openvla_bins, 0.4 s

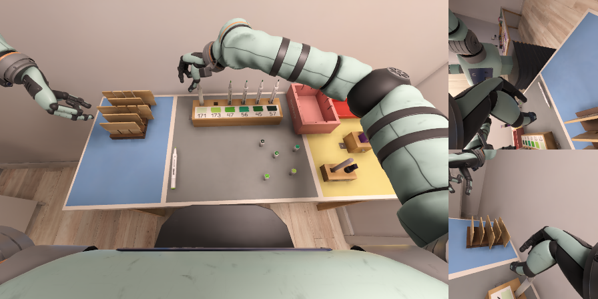R -111 -192 497, -39 52 76, -67 -73 16, 15, tips 13 20 104, 12 59 105, 6 37 62. L -350 -99 433, 49 14 86, -46 -80 39, 15, tips 13 -20 104, 12 -59 105, 6 -36 62. Base. Head 0 57. Camera 552, 0 -43 -90

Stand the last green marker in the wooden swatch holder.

112 166 129 136 121 72 47 128 128 128 128 128 128 128 128 128 128 128 128 128 128 128 45 128 128 128 128 128 128 128 128 128 128 128 128 128 128
